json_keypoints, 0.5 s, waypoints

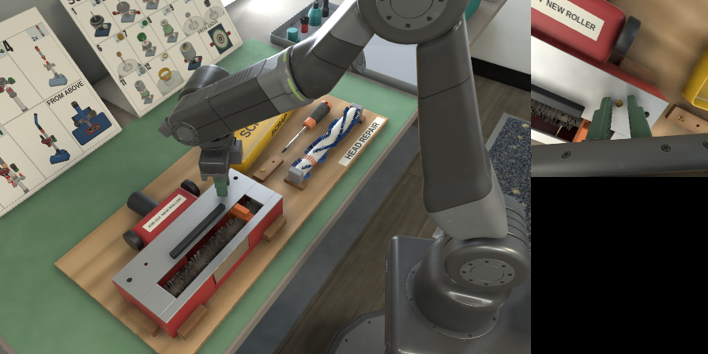R 518 -106 953, 0 0 -100, 11 -99 0, 19. Base. Camera 306 434 1600, 15 -66 -74, -98 -19 -3
{"arm": {"points": [517.8, -106.3, 1072.9, 515.9, -87.3, 952.8, 520.1, -125.6, 952.9]}, "base": [0.0, 0.0, 0.000]}

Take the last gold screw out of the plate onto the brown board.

{"arm": {"points": [518.6, -105.5, 1072.4, 517.2, -96.1, 952.3, 519.4, -116.0, 952.4]}, "base": [0.0, 0.5, 0.000]}
